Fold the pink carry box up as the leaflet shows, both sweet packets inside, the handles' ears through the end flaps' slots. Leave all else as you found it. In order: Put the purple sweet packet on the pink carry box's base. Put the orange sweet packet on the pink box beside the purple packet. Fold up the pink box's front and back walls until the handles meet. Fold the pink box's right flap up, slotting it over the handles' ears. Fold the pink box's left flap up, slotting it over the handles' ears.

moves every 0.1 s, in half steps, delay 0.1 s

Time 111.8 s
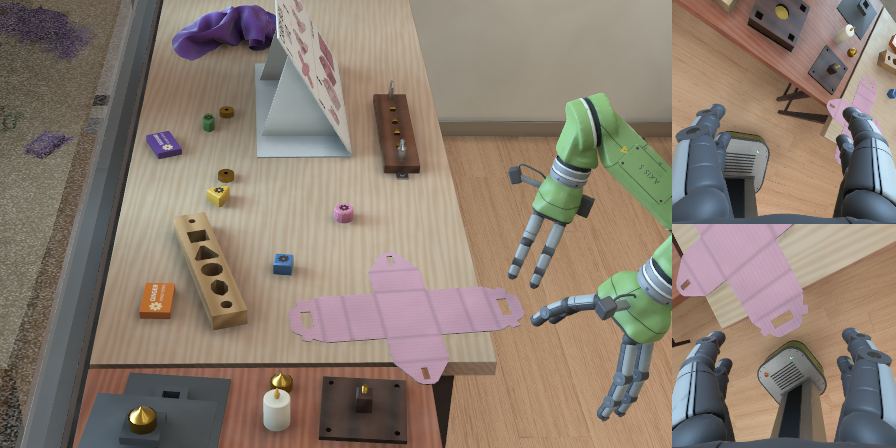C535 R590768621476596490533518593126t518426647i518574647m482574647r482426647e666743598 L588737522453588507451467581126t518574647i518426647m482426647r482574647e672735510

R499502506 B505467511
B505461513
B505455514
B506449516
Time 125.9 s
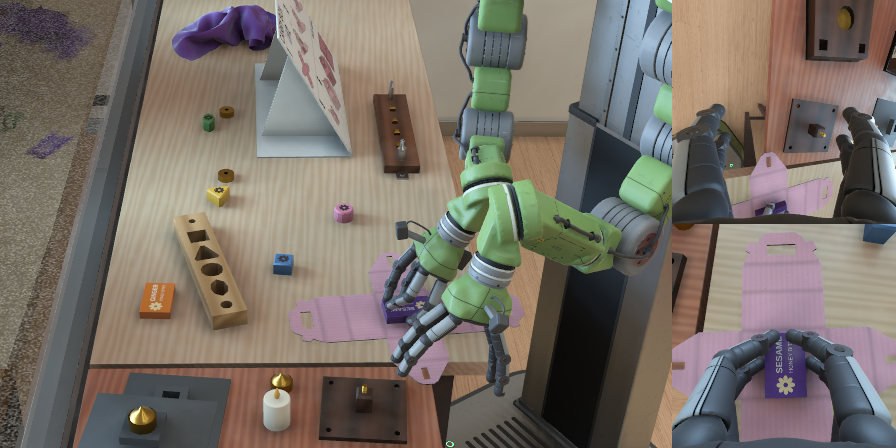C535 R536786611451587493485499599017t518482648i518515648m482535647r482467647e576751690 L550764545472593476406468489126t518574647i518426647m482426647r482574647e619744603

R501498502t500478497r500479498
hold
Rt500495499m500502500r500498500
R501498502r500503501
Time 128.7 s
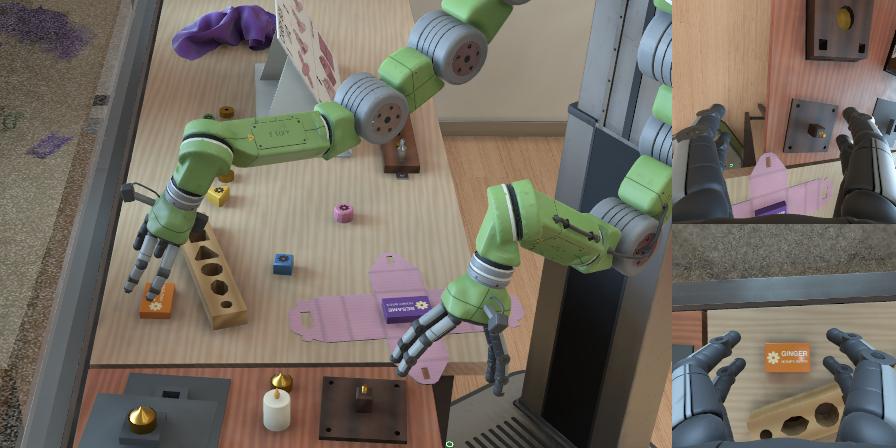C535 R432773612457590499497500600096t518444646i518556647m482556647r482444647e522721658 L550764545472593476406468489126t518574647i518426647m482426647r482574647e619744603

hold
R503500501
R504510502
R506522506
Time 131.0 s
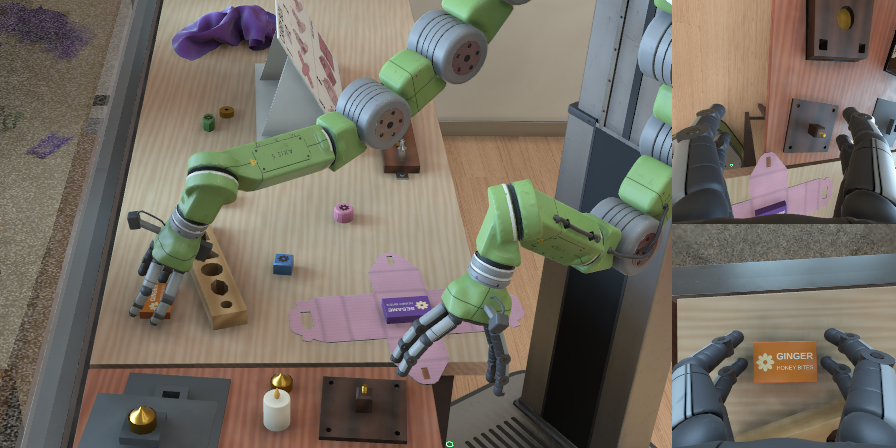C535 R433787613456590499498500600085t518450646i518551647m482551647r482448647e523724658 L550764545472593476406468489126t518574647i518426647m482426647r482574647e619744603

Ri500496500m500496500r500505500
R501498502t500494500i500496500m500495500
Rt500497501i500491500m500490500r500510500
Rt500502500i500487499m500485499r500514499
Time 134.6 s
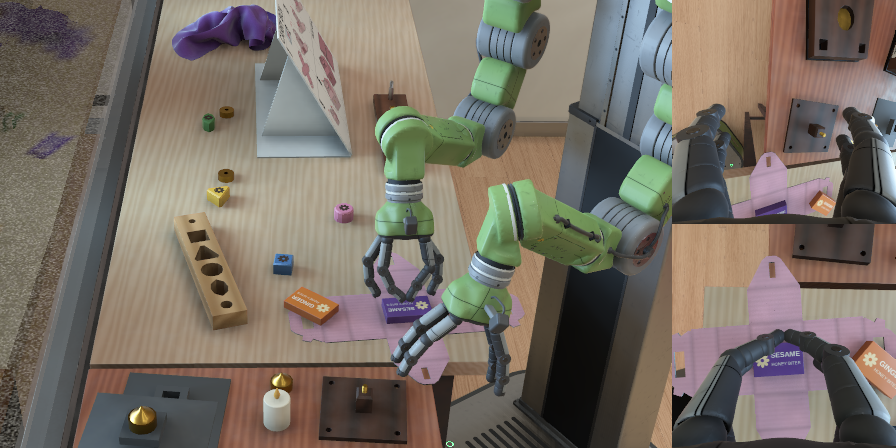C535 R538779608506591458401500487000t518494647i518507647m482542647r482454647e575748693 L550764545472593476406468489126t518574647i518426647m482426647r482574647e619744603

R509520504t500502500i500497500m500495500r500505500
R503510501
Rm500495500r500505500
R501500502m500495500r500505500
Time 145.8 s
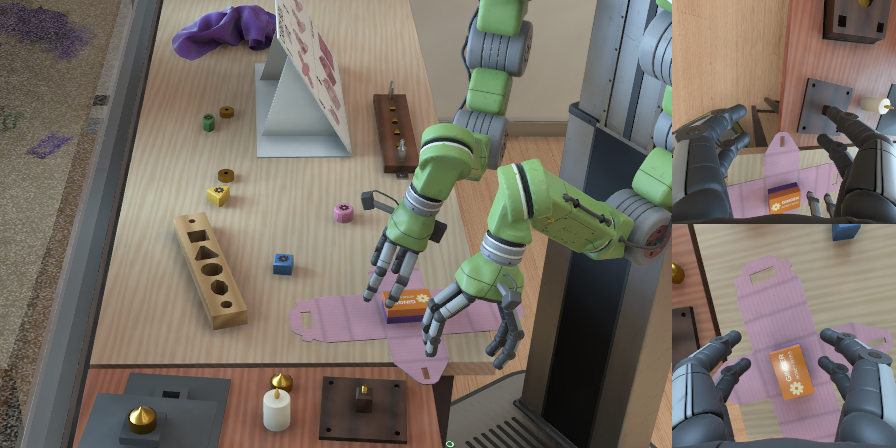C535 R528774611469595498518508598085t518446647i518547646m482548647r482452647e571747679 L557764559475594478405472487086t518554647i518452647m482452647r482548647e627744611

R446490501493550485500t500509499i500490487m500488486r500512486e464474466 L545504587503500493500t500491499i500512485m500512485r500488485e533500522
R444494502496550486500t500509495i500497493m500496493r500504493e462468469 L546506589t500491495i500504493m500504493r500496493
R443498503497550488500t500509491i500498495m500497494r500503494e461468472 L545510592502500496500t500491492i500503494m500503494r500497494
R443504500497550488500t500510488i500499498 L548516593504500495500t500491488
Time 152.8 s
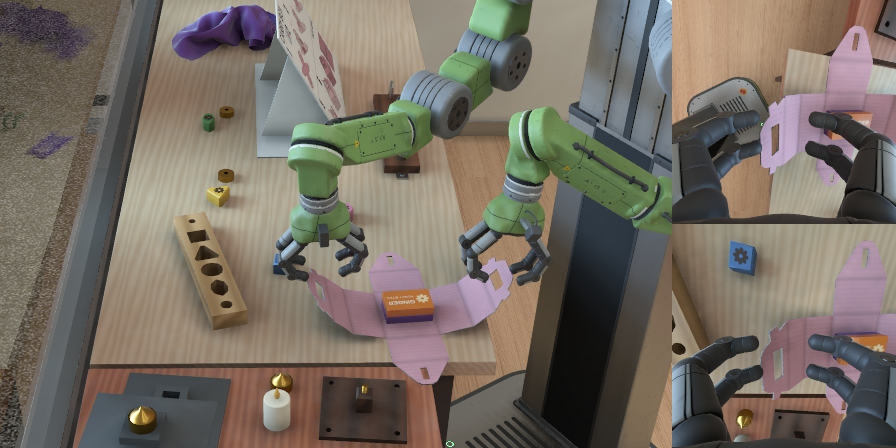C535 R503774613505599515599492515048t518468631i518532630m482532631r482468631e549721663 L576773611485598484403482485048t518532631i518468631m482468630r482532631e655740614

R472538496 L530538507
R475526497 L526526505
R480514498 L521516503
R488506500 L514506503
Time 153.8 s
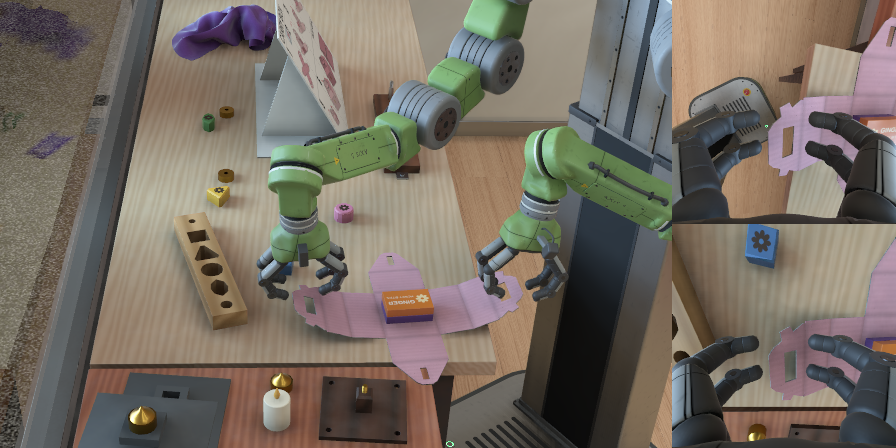C535 R496781612505599515599493515048t518468631i518532630m482532631r482468631e544725660 L583781612485598484403482485049t518532631i518468631m482468631r482532631e665741612

Lt500533513i500469513m500469513r500531513
Lt500527507i500475507m500475507r500525507
Lt500516501i500485502m500486502r500515502
Lt500508499i500491500m500491500r500509500
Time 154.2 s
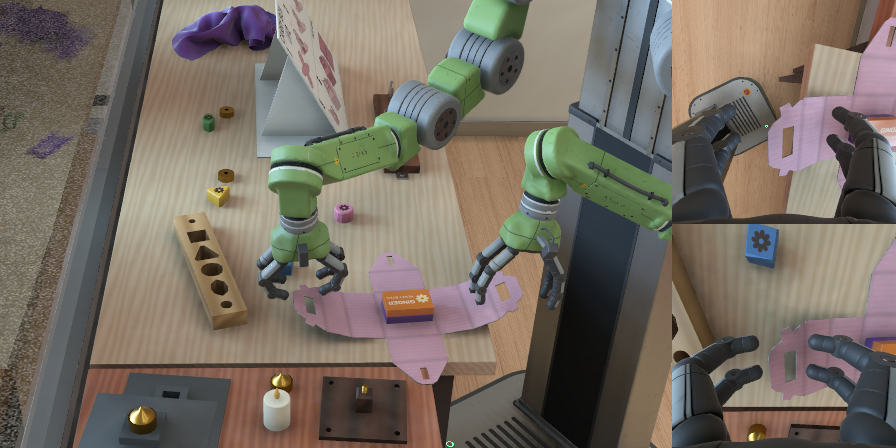C535 R496781612505599515599493515048t518468631i518532630m482532631r482468631e544725660 L583781612485598484403482485115t518566648i518435647m482435647r482565647e665741612

Lm500495499
hold
R500502504497500499500 L497498499501502506500t500493500i500506500m500506500r500494500
R500508507493500497500 L490492499507504515500t500494500i500511500m500511500r500489500
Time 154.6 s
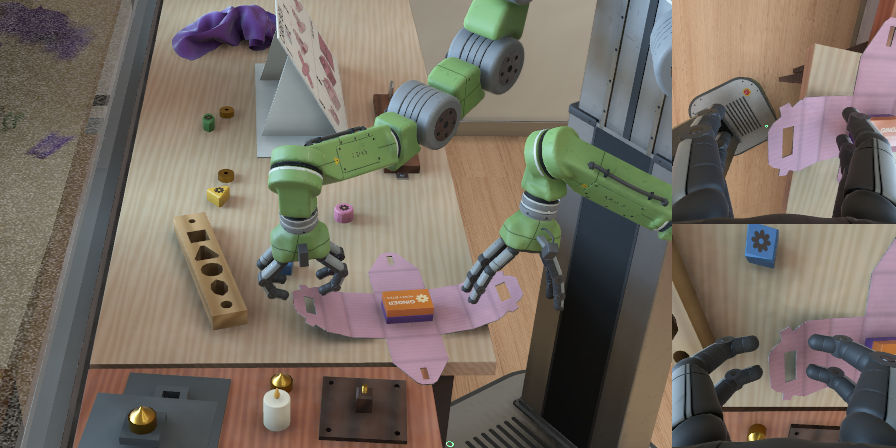C535 R496782612505599515599493515048t518468631i518532630m482532631r482468631e544725660 L583781612485598484403482485126t518574647i518426647m482426647r482574647e665741612

R499518510490502495500 L482486497510504524500t500495500m500505500
R498522513487502494500 L475484497515504531500t500497500i500503499m500504500r500497499
R507522515487502494500 L469488496512504528500i500501500r500499500
R522514512 L465494496506502517500t500498500i500501500r500499500
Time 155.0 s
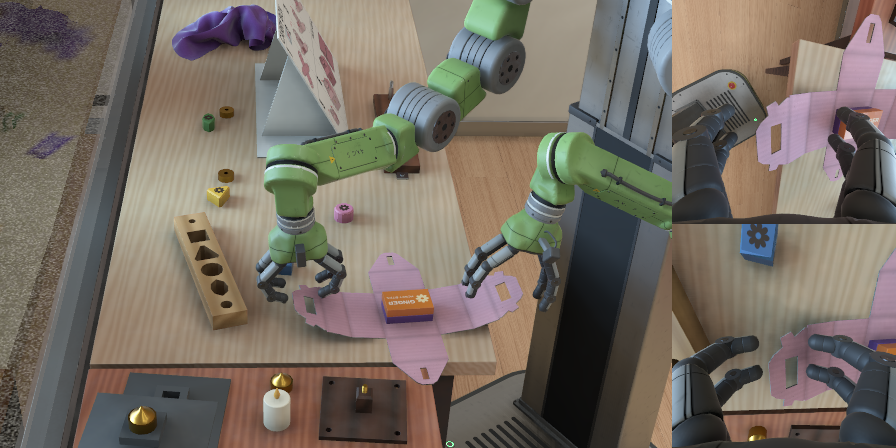C535 R496785613508599509598491515048t518468631i518532630m482532631r482468631e544728663 L578779611470595491406469486114t518567647i518436647m482435647r482564647e671742615

R531500509494500499500 L466492495503502508500t500501500
R529480505496500500500 L471478495503502501500t500494501i500512501m500511501r500488501
R526464505494500501500 L475462497504502500500t500486502i500523502m500523502r500477502
R526454505492500503500 L475452497504502500500t500481502i500528501m500529502r500472501
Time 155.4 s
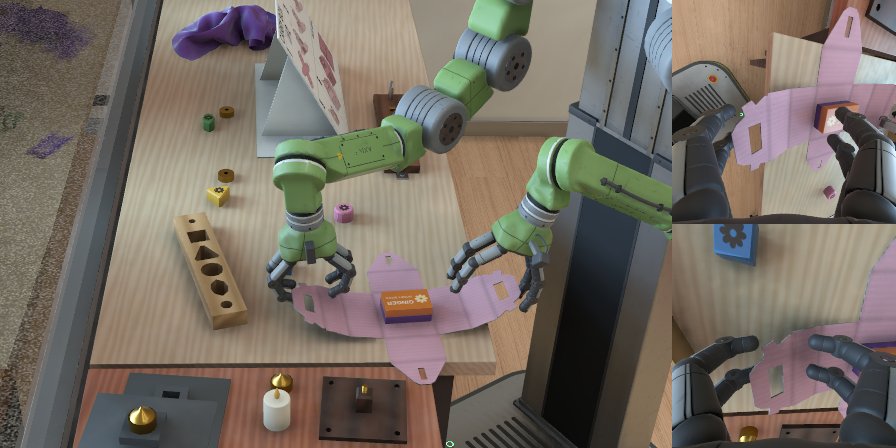C535 R501785615509600503598490515048t518468631i518532630m482532631r482468631e549731667 L571776610463593496408463486109t518564647i518439647m482438647r482561647e667744618

R529450505492500503500 L472450496504502500500t500504498i500490498m500491498r500510498
R532450506492502503500 L467450497504500500500t500511498i500480498
R536454506491500501500 L465454496504500500500i500475497m500481498
R540458508491500501500 L462458495506502499500i500490498m500492498
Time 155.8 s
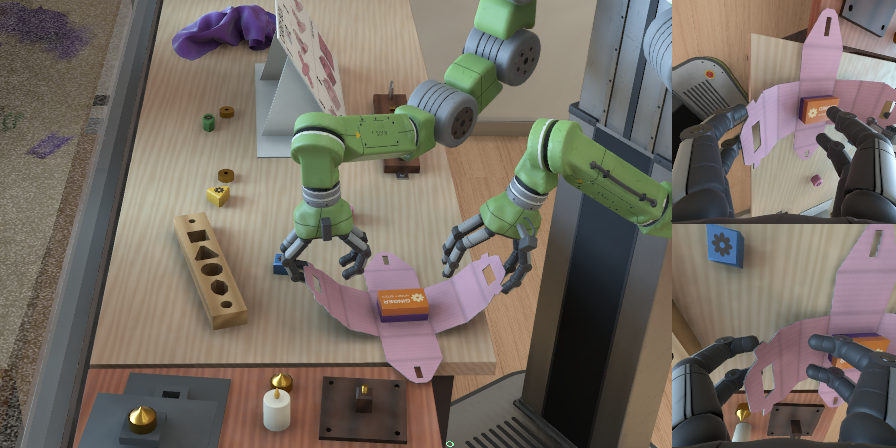C535 R506775615507600497599493515048t518468631i518532630m482532631r482468631e554730672 L565766609463593499408464486098t518559647i518445648m482444648r482554648e656744619

R543462509491500501500 L458462493506502499500i500498499m500497499
R547466508492500503500 L455466493504502500500i500502500
R550470509492500503500 L453470492504502500500
R553474509491500501500 L451472493504502500500m500501501
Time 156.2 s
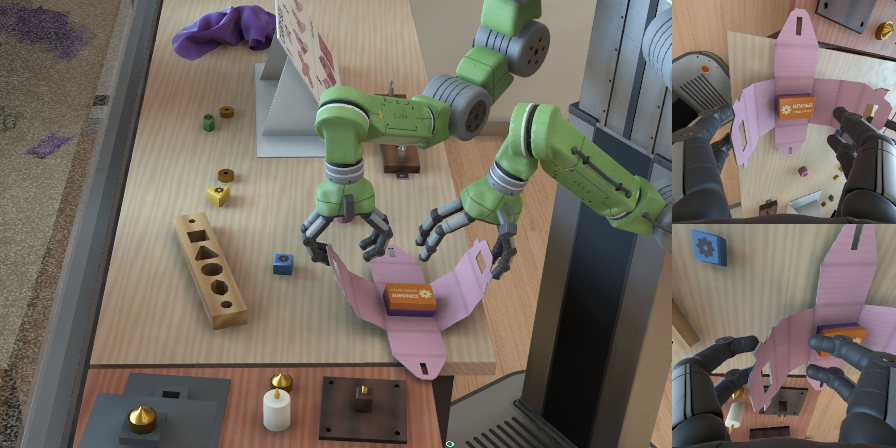C535 R515768617505599491599496515048t518468631i518532630m482532631r482468631e560730677 L557759608464593503407465486111t518563647i518435646m482435646r482562646e642743618

R555480508491500501500 L448478492504502500500i500502501m500502501
R557486509491500501500 L446484493504502500500
R552490508492500503500 L449492494506502494500i500503501
R545494507494500501500 L456500494507500489500m500501500
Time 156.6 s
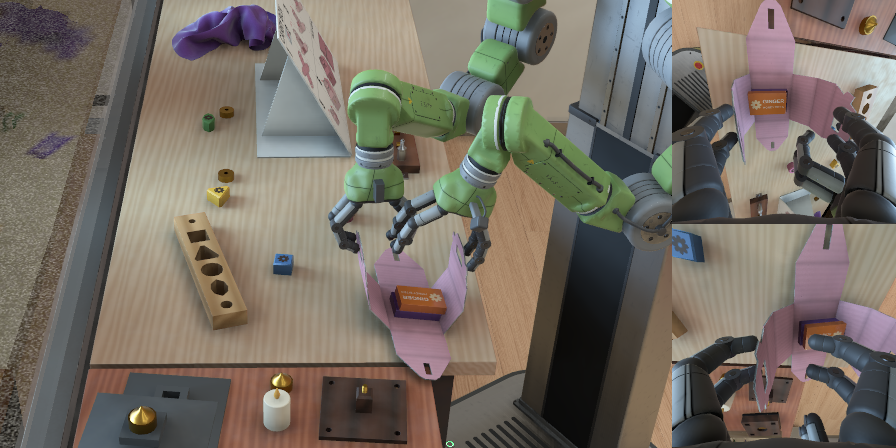C535 R526763618503599484599499515048t518468631i518532630m482532631r482468631e567732684 L546754607466594507407467486111t518563647i518436646m482436647r482562646e629740615

R529496505496500500500 L468508494506500480500
R515498502 L481518496505500466500
R503500501 L491524501505500462500i500502500
R496500500 L498524501505500466500
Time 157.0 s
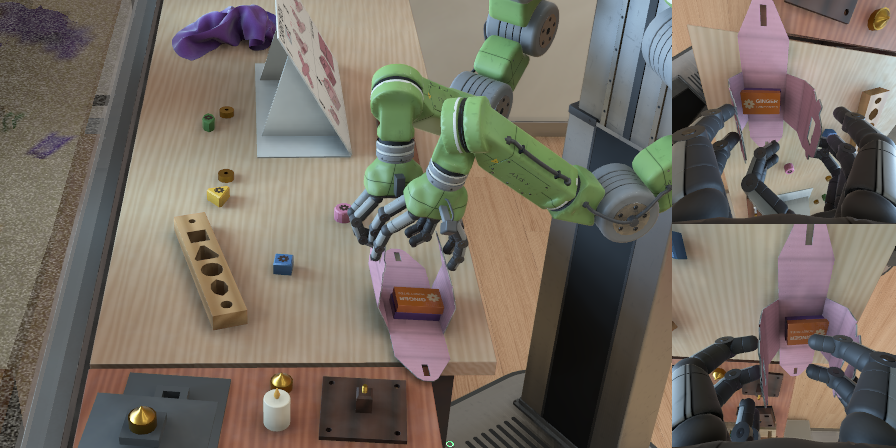C535 R532762619502598481599501515048t518468631i518532630m482532631r482468631e571733688 L539756605480597511403482485110t518563647i518437647m482437647r482562646e617733612

R490500499e498500497 L506522501505500478500e486452497
R487498498 L508514502
R489498497 L508508502
R496500500 L507506500498500501500
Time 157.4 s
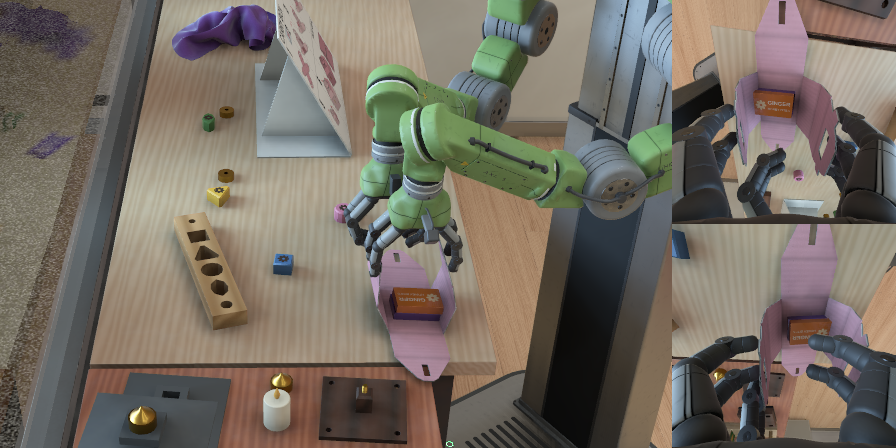C535 R530762619503598481599500515048t518468631i518532630m482532631r482468631e570733687 L539760606498599514401500485110t518563647i518438647m482437647r482562646e612723612

hold
hold
Lt500499500i500500501
R500500507 L503502501503500501500
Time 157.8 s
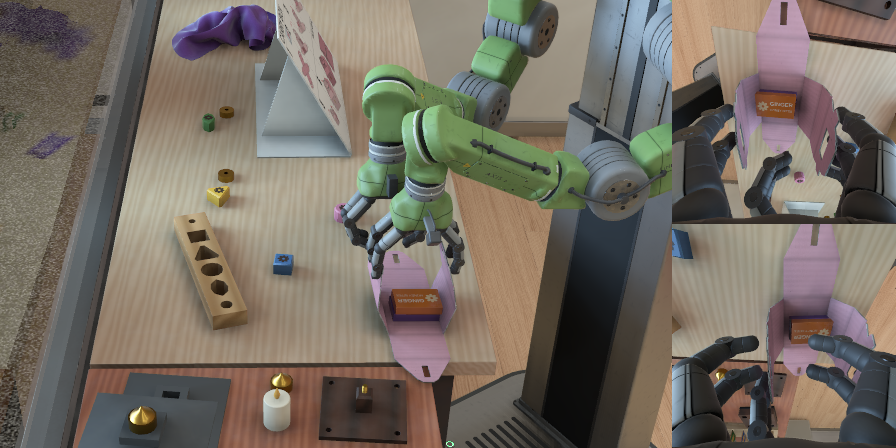C535 R529762619503598481599500515048t518468631i518532630m482532631r482468631e569733686 L540761606498599514401500485110t518564647i518438647m482437647r482562646e613724612

R497498518 L506506501506502501500
R495498529 L507510500508504502500i500501500
R491496539 L509514499508504502500
R490496544 L509514499507504500500
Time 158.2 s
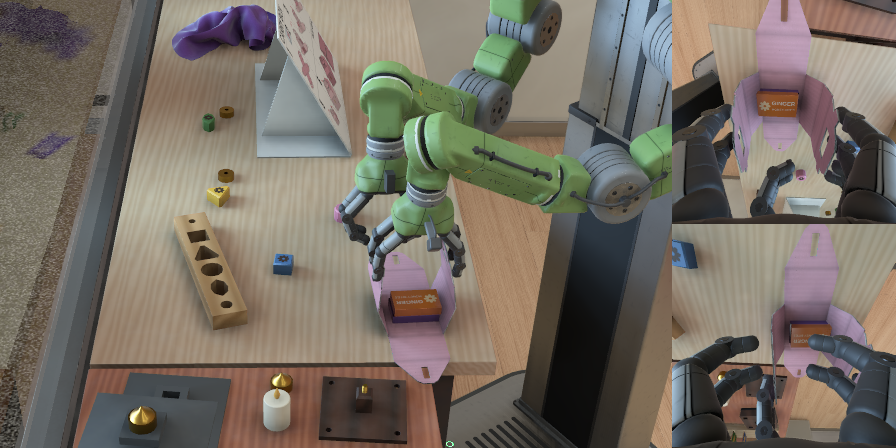C535 R528762623503598481599500515048t518468631i518532630m482532631r482468631e570733688 L541762606497598518401500487111t518564647i518437647m482437647r482562646e613725611

R491496546 L507516500t500498500
R491498543 L503516501i500502500
R492498536 L501514502498500501500
R496498524 L501512502
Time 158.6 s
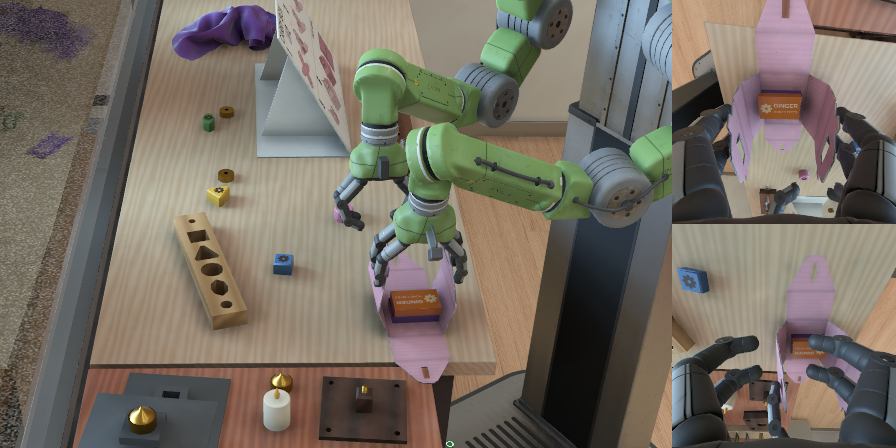C535 R526762632503598481599500515048t518468631i518532630m482532631r482468631e573732693 L541765605498598520401500488110t518563646i518437646m482437647r482563646e614727611

hold
hold
R501500502
hold
R502500503t500505500i500494500m500494500r500506500 L503500501497500499500t500499501m500505500r500494501
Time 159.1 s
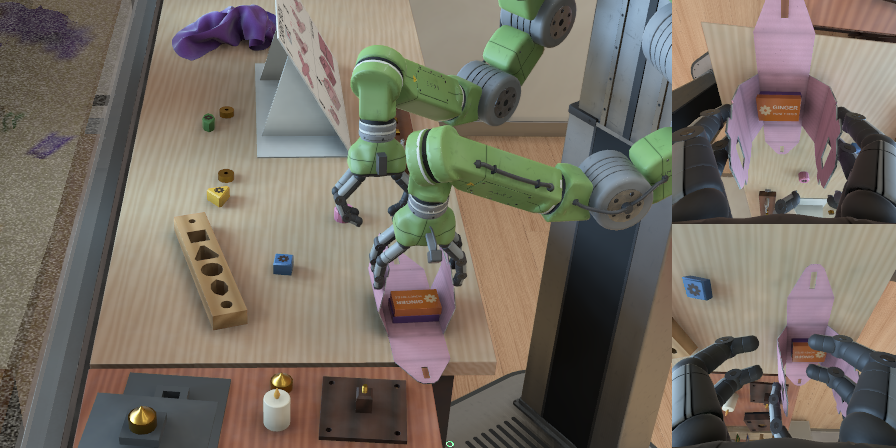C535 R525762634503598481599500515048t518468631i518532630m482532631r482468631e574732694 L541766606497598520401500488110t518563646i518437646m482437647r482563646e614728611

R504502507t500511500i500489500m500489500r500511500 L501500502494500499500
R507506512i500488500m500488500r500512500 L502498503492500498500i500501500m500505500r500498500
R508508516t500503500i500498500m500498500r500502500 L500496504490500499500t500495500i500509501m500507501r500492501
R509510518t500502498i500495497m500495497r500505497 L500496504487500498500t500484501i500525502m500522502r500476501
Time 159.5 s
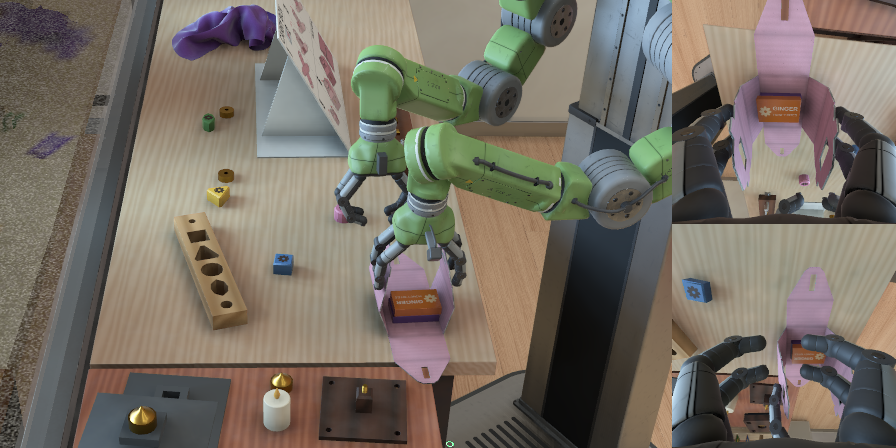C535 R526762635503598481599500515030t518477631i518523631m482523631r482477631e575732695 L541766606498599516401500488108t518562647i518438646m482441647r482560646e614728612

R509510518503502501500t500498500i500498500m500498500r500503500 L500496504487500498500t500474500i500539499m500537499r500461498
R509510518t500502501i500496501m500496501r500504501 L500496504487500498500t500476500i500536497m500536497r500463497
R509510518t500503501i500497501m500497501r500503501 L502496503490500499500t500480497i500533490m500533490r500467490
R509510518t500505500 Lt500476493i500526489m500526489r500473489
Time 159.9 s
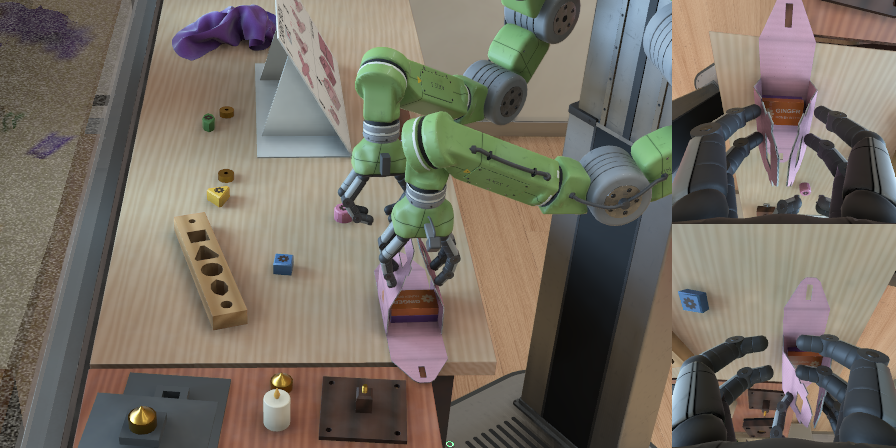C535 R527765638502598482599500514027t518477631i518520630m482520630r482481630e578733697 L541766606499600508401500488050t518538648i518472647m482472647r482528646e614727613

R511510517t500505497i500492496m500492496r500508496 Lt500475491i500523489m500525488r500474488
R511510517t500501500i500499500m500499500r500501500 Lt500476491i500521491m500525489r500472488
R509508518503502501500t500502499i500496499m500496499r500504499 Lt500482494i500518493m500523490r500477491
R510510520t500500501i500503502m500503502r500497502 L501496502t500490497i500511497m500515494r500484494
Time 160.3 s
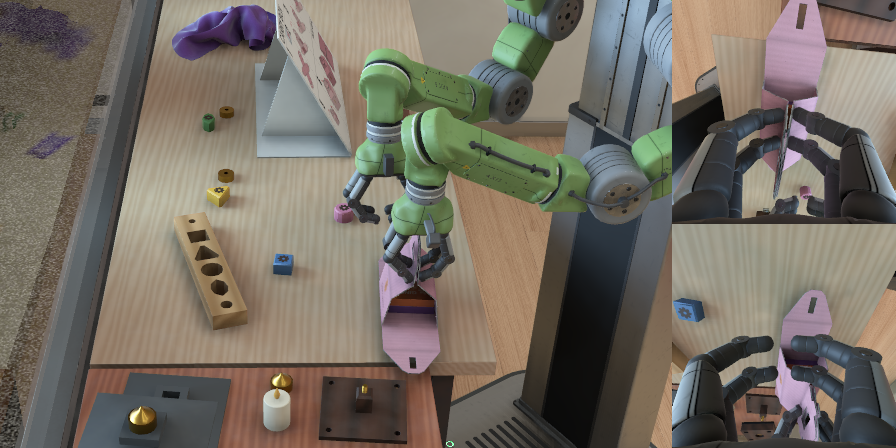C535 R529767642502598482599500514016t518483629i518514628m482514629r482486629e581734700 L541766606499600506401500488002t518513641i518495638m482492640r482508640e614727613

R510510520r500497501 Lt500494499i500507498m500511496r500488496
R509510518 Lt500494498i500508497m500512494r500487494
R509508518 Lt500493497i500509496m500514493r500486493
R509510518 Lt500492496i500510495m500515492r500485492
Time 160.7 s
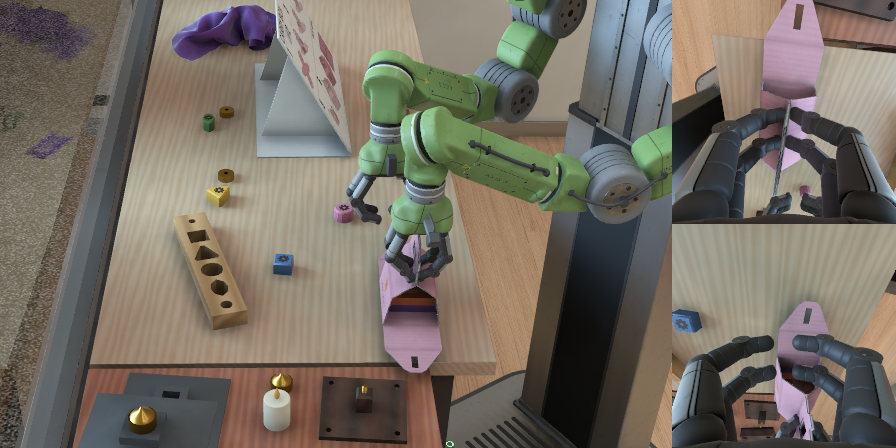C535 R530769646502599483599500513018t518483630i518517630m482517630r482483630e584734702 L541765606499600506401500488000t518512642i518495640m482492642r482507642e614726613

R509510518503500501500 L502498499t500491495i500512494m500516491r500484491
R511510517 Lt500490495m500517490r500483490
R511510517 L503496501t500489495i500514493m500518490r500482490
R509510518500502500500 Li500514492m500519489r500481489
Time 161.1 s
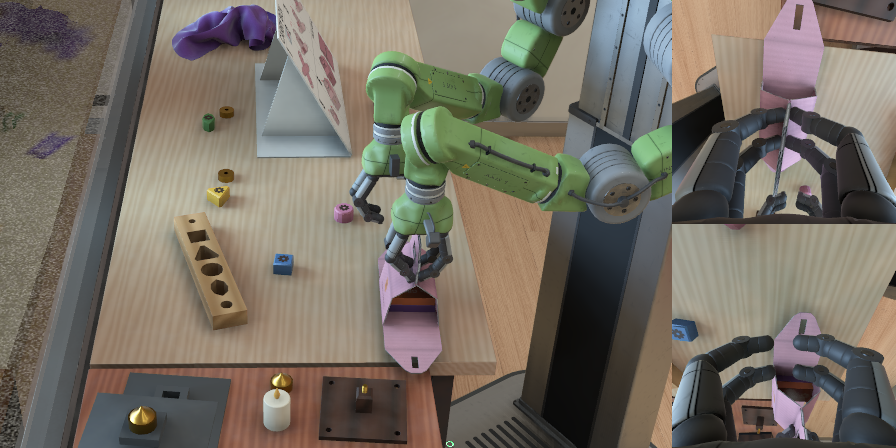C535 R532771649502599484599500513018t518483630i518517630m482517630r482483630e587735705 L541765606499600506401500488000t518511642i518495640m482492642r482507642e614726613

R509510518
R510510520503502501500 Li500515492
R510510520
R509510518 L500498500
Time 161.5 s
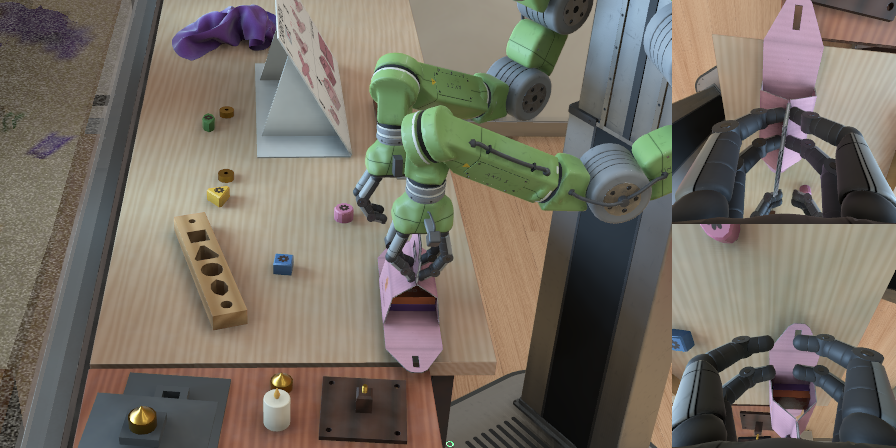C535 R533773653502599485599500512018t518483630i518517630m482517630r482483630e590735707 L541765606499600506401500488000t518511642i518495640m482492642r482507642e614726613

R509510518
R508510516
R508506514
R506504510 L503498501
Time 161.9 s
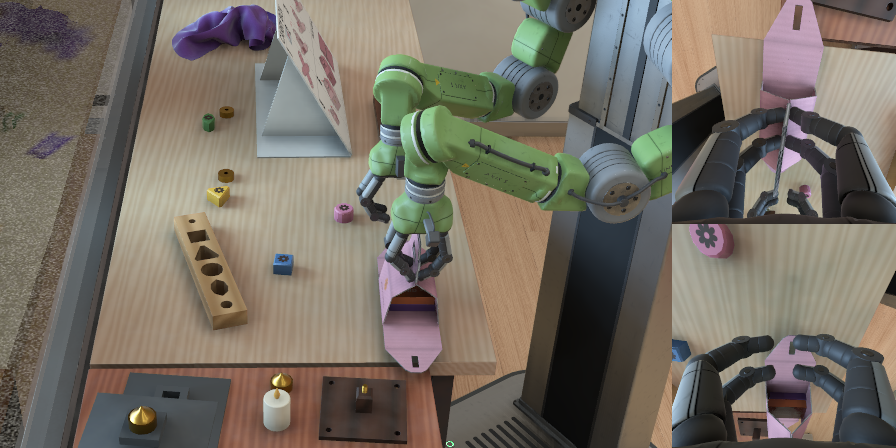C535 R535776657501599485599500512018t518483630i518517630m482517630r482483630e594735709 L541765606499600506401500488000t518511642i518495640m482492642r482507642e614726613

hold
hold
hold
R503506505503502501500 L501496497502500496500t500490495i500514492m500518490r500482490
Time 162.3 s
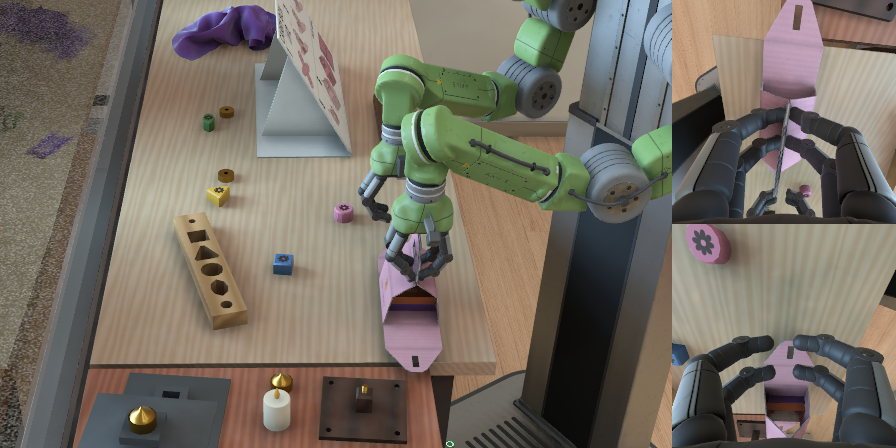C535 R535776658502599485599500512018t518483630i518517630m482517630r482483630e595735709 L541765606499600506401500488000t518511642i518495640m482492642r482507642e614726613

R505512511503504501500 L499492494504500495500
R509518518504508500500 L498488489507498493500i500513493m500517491
R509522522504510500500e517516508 L497488488510498489500t500491496r500483491e482462490
R508522521503508501500e514520508 L498488489510498489500e482462490
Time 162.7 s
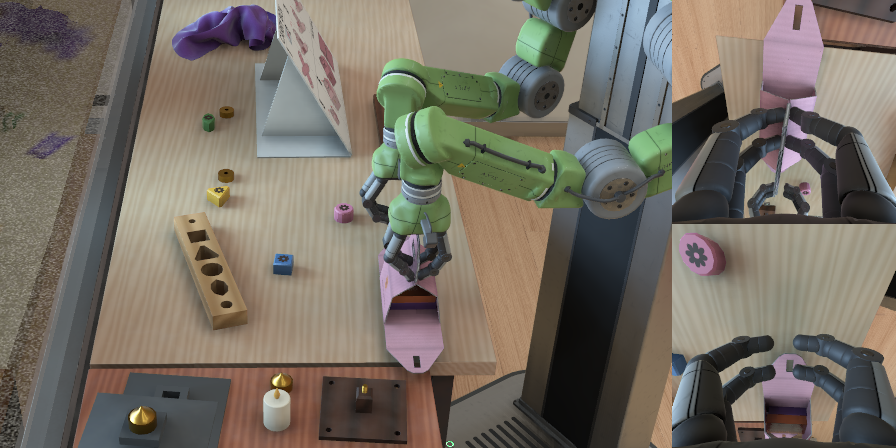C535 R536779660501599488600500508018t518483630i518517630m482517630r482483630e597735710 L541764605503600509401505487000t518511642i518495640m482492642r482507642e612724612

R505516516503506501500 L499490491507500493500e486476492
R504508507 L501494494m500516491e492490495
L502496499i500512493e499496498
R503500501 Le500500500
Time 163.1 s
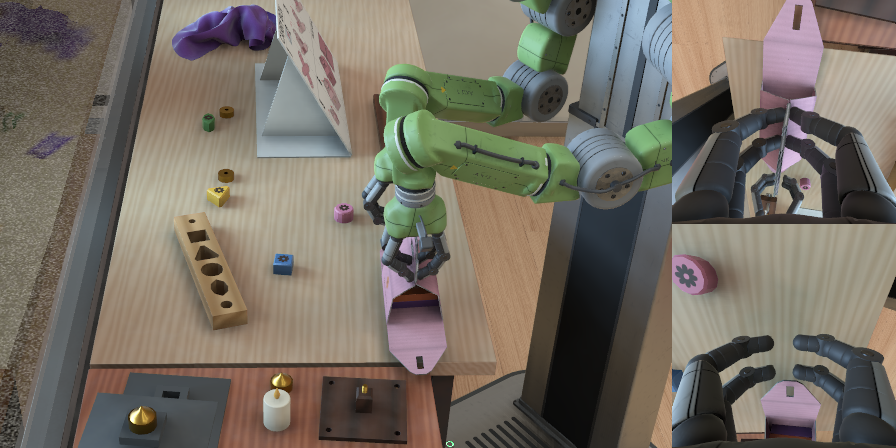C535 R537782663501599489600500505018t518483630i518517630m482517630r482483630e599738711 L540762603508599514401510487000t518511643i518495640m482492642r482507642e609718611

hold
R503500501
R506510499 L501498502
R510518496500502500500 L500498504
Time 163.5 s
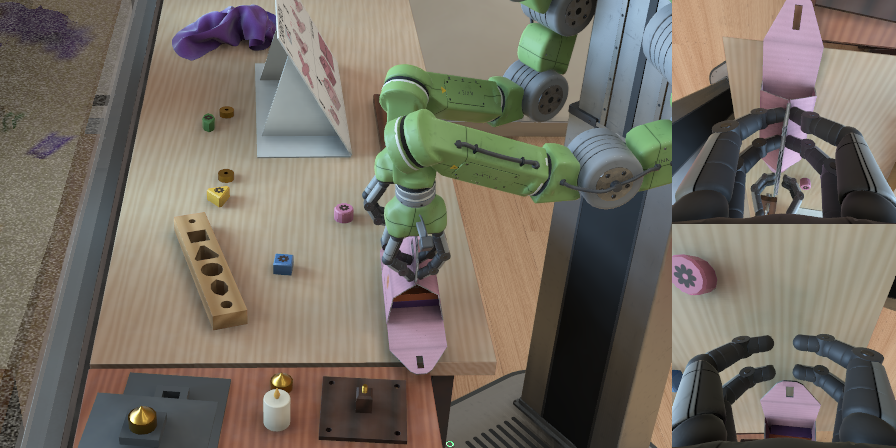C535 R537782663501599489600500505018t518483630i518517630m482517630r482483630e599738711 L540762603508599514401509488000t518511642i518495640m482492642r482507642e609718611

R510518486498502501500 L501500506
R508510471496502500500 L503500508
R505504459496502500500 L503500508
R505498455496500500500 L501500506
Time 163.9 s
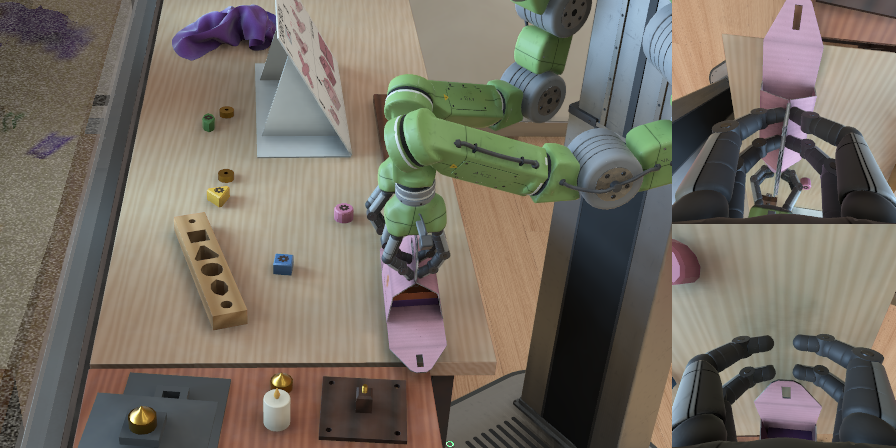C535 R538786659500599488600500503018t518483630i518517630m482517630r482483630e598739713 L540762605508599513401509488000t518511642i518495640m482492642r482507642e609718611

R504490457496500500500 L501508506497500499500
R503480463493500500500 L501518506493500500500
R502472466493500500500 L501530506488500500500
R502468466493500500500 L502538503486498500500
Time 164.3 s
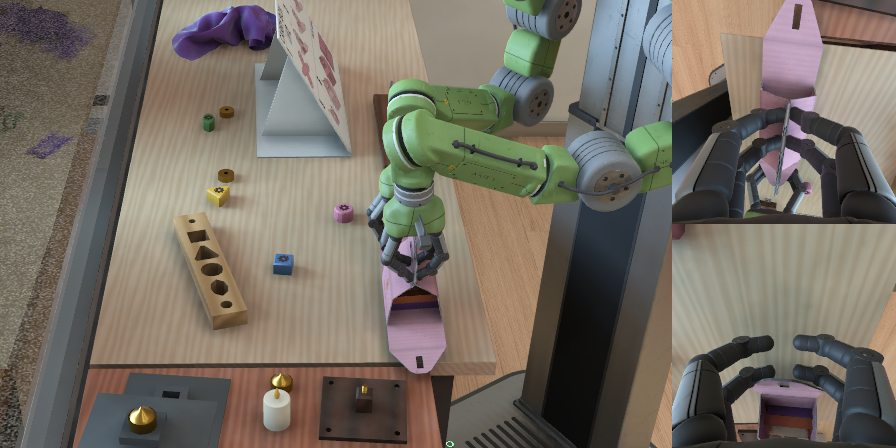C535 R539783650500599484600500503018t518483630i518517630m482517630r482482630e593741712 L540765606508599510401509487000t518511643i518495640m482492642r482507642e609720612

R504468465493500500500 L504538502488498500500
R502470461493500500500 L503534501493500500500
R503476460494500499500 L503532501r500484491
R502482458494500499500 L504536500t500492496i500513493r500484492
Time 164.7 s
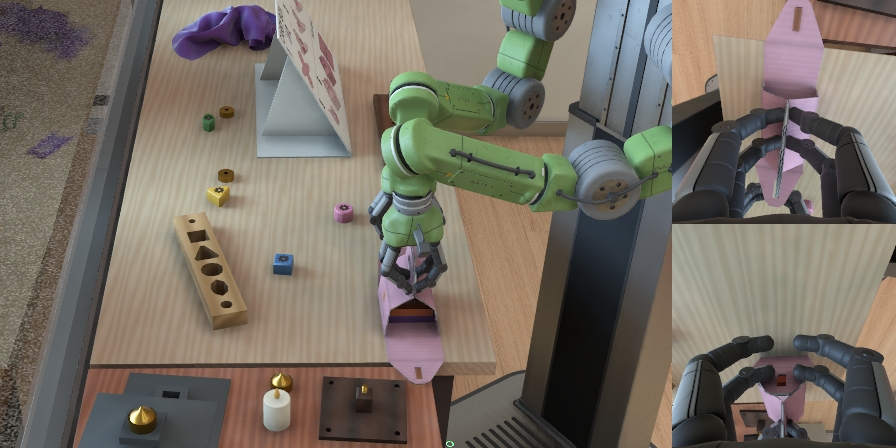C535 R539777643500598480600500503018t518483630i518517630m482517631r482482631e589741709 L540771606508600503401508486000t518510642i518495640m482492642r482507641e610725613

R502488461494500499500 L507536500
R500492467496500500500 L507532500
R502494480
hold
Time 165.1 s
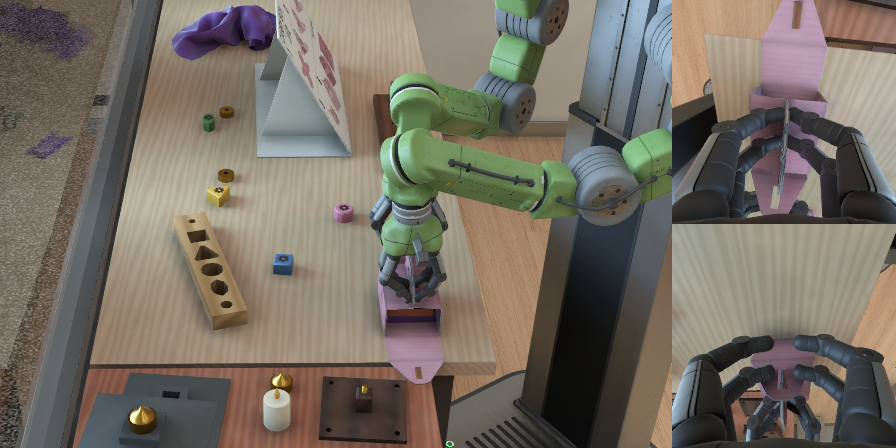C535 R539775635500597477600500503018t518483630i518517630m482517631r482482631e584742706 L540776606508600502401508487000t518510641i518494641m482492641r482507642e611728613

Lt500493498i500515492r500483490
R501500502
hold
hold
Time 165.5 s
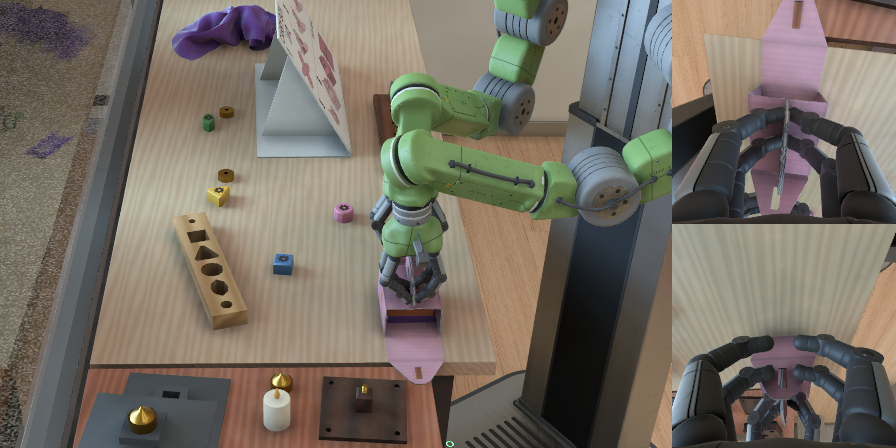C535 R539775635500597477600500503018t518483630i518517630m482517631r482482631e584742705 L540776606508600502401508487000t518510641i518494641m482492641r482507642e611728613

R500500496497498499500 L504510500503498501500
R496498490497496499500 L506510499502498503500
R496498486498496501500 L507508500501500506500
R497498483500496500500 L507508500
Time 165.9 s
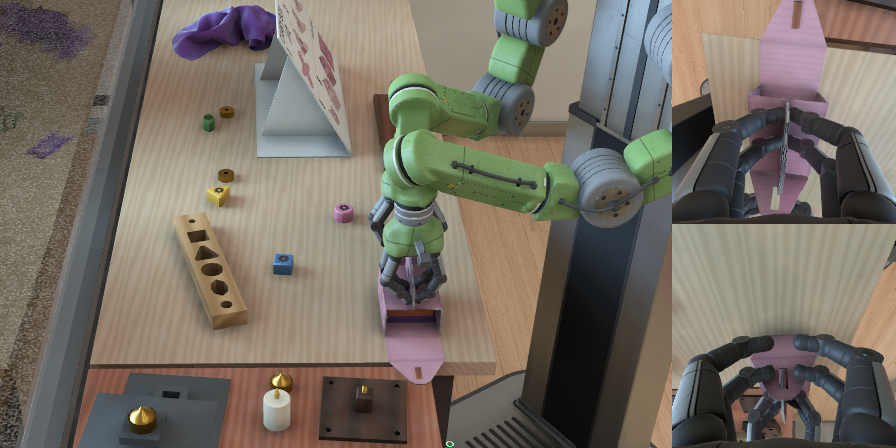C535 R539775634501597476600500505018t518483630i518517630m482517631r482482631e584743705 L540776606505600502401506486000t518510642i518495641m482492641r482507643e612729613

R498498482
R501498483 L504508500503498501500t500494498i500515491m500516492r500482489
R502500485
R502500487
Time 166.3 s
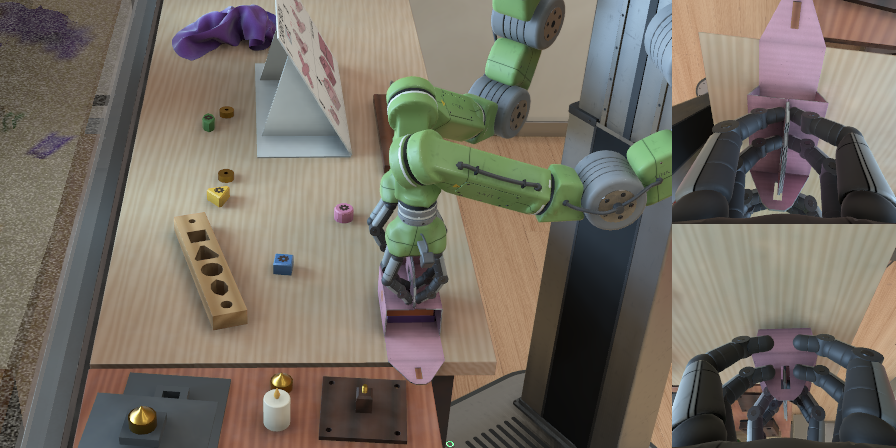C535 R539775631502597476600500506018t518483630i518517630m482517630r482482631e581743702 L541776606503600502401503486000t518510642i518495641m482492641r482507643e613730614

R502500487
R501502490m500501500
hold
hold
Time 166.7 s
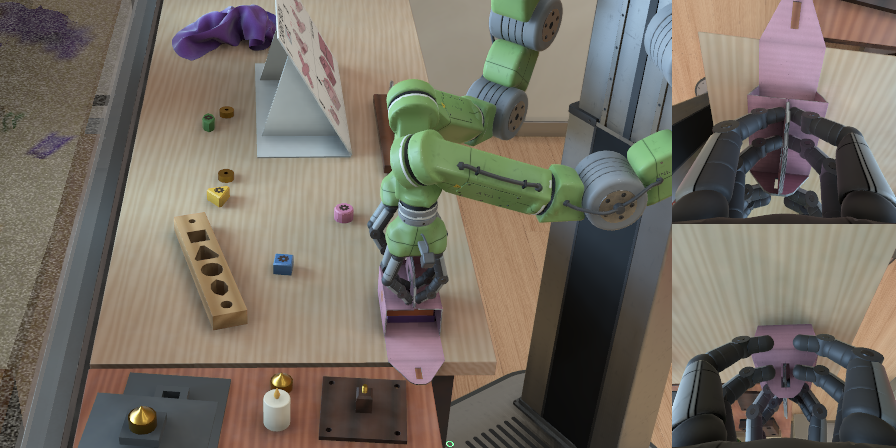C535 R539775629501597476600500506018t518483630i518517630m482517630r482482630e580743701 L541776606503600502401503486000t518510642i518495641m482492641r482507643e614730614

R500494504503500501500
R501486513r500500501
R501476516507500500500
R500468512510500501500
R501462502510500501500
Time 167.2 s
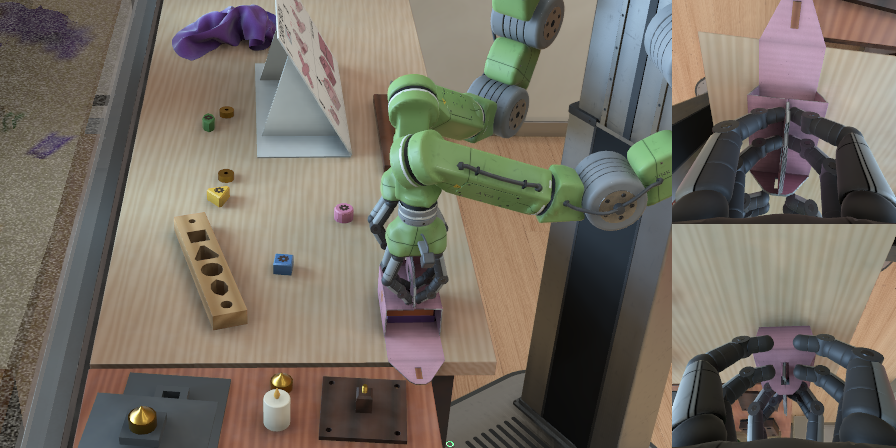C535 R539772631501598478600500506018t518483630i518517630m482518630r482482631e580742701 L541776606503600502401503486000t518510642i518495641m482492641r482507643e614730614

R501464494510500501500 Li500515490m500515493r500481488
R501476494
hold
hold
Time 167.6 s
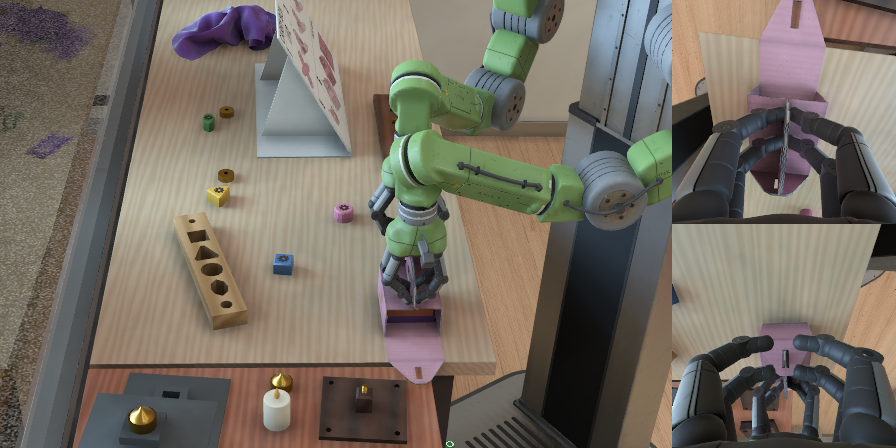C535 R539766631500599484600500506018t518483630i518517630m482518630r482482631e578737698 L541776606503600502401503486000t518510642i518495641m482492641r482507643e614730614

hold
Rt500494500i500506500m500505500r500495499 L504506500t500497499i500508495m500508497r500490494
R501500497 L504504500t500501500i500501500m500501500r500499500
R502498496r500495500 L504502500i500499500m500499500r500501500
R502498496 L504500500t500502500i500498500m500498500r500502500
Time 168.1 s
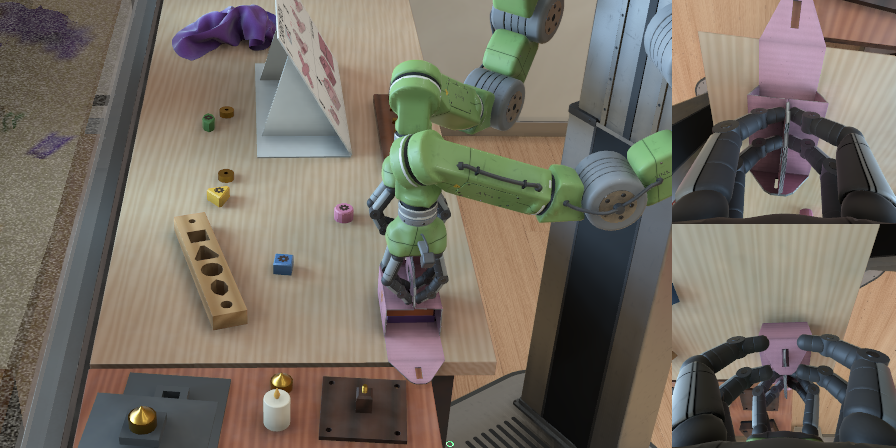C535 R538766631501599484600500506028t518478630i518522630m482522630r482479630e578737698 L541776606503600502401503486000t518511642i518495641m482492641r482508643e614730614

R501498497500498500500 L504496500t500503500i500497500m500497500r500502500
R501498497 L504494500i500497500m500497500r500503500
L503492501t500513503i500485503m500488503r500515502
R503498498 L501492502t500517504i500479505m500482504r500519503
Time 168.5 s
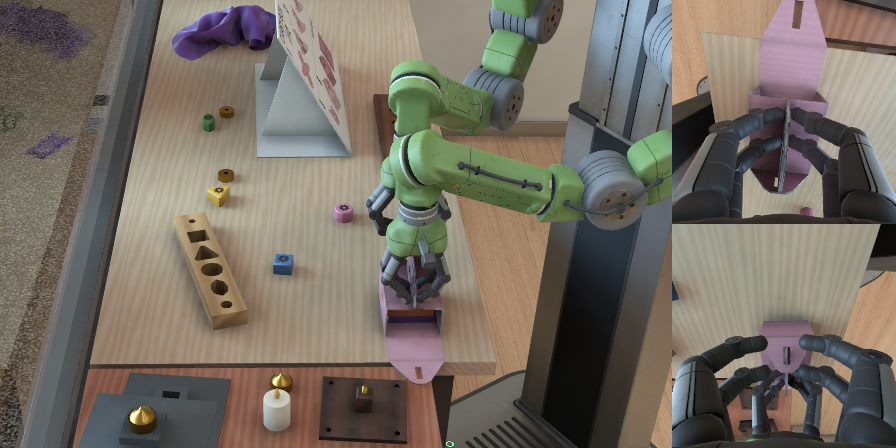C535 R538765630501599484600500507030t518477630i518523630m482523630r482477631e577736697 L541776606503600503401504486007t518514642i518491641m482489642r482511643e614730614

R503498498 L501492502i500481505m500483504r500517503
Lt500508502i500488503m500488503r500510502
Li500494501m500494501r500505501
Li500496500m500497500r500503500
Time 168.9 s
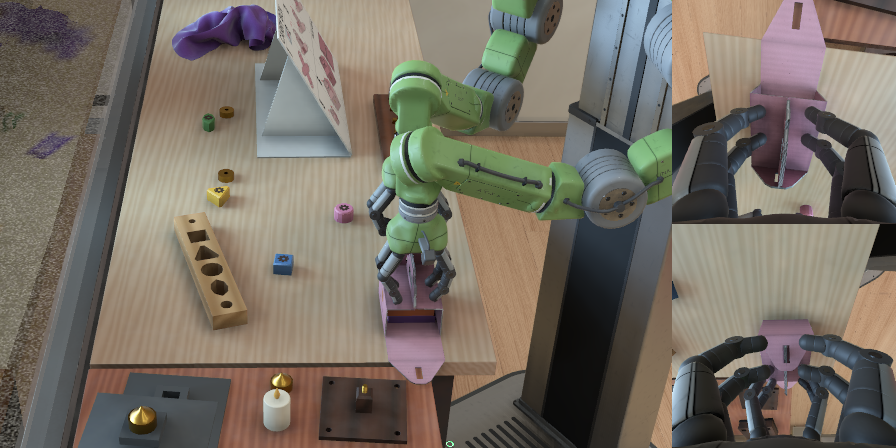C535 R539765630501599484600500507030t518477630i518523630m482523630r482477631e577736697 L541775606503600503401504486044t518531646i518471646m482470646r482530646e613729614

Lm500498500
hold
L502498499
Re504482502 L502496485503502501500
R502500499 L502492468507504503500
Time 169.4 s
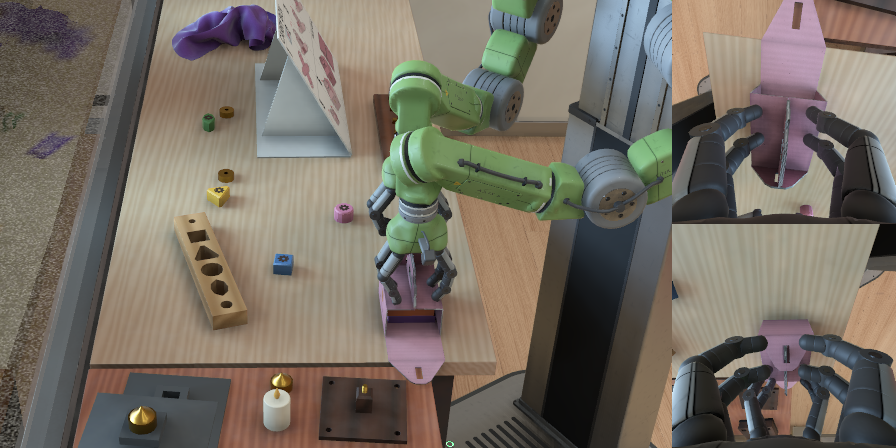C535 R539765630501599484600500507030t518477630i518523630m482523630r482477631e577736697 L541775606503600503401504486048t518532646i518468646m482468646r482532646e613729614

Re502486499 L504490453510506505500
R503500498503500501500 L503488444510506505500
R504500495 L504488439510506505500
R503498489503500501500 L504488439510506505500
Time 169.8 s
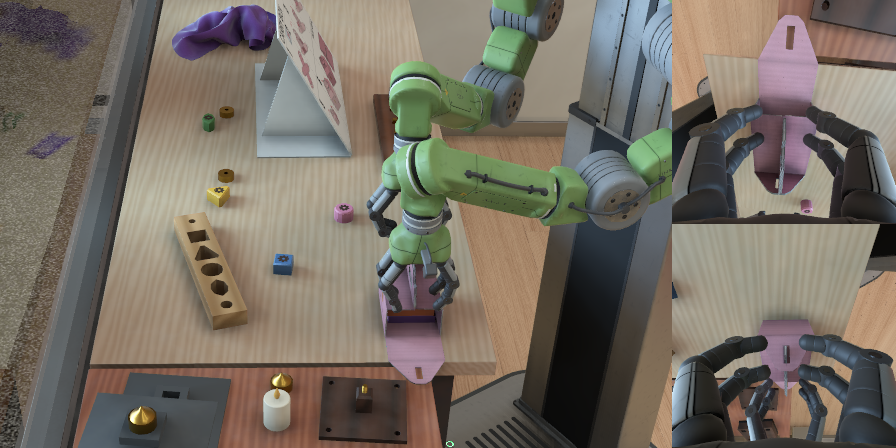C535 R539765629501599485600500507030t518477630i518523630m482523630r482477631e577735697 L541773597501600509401502490048t518532646i518468646m482468646r482532646e613728611

R504498472504500500500 L505494440
R505498455507500500500 L505498440
R505498443508500502500 L507502439500500500500
R506498442508500502500 L506502442
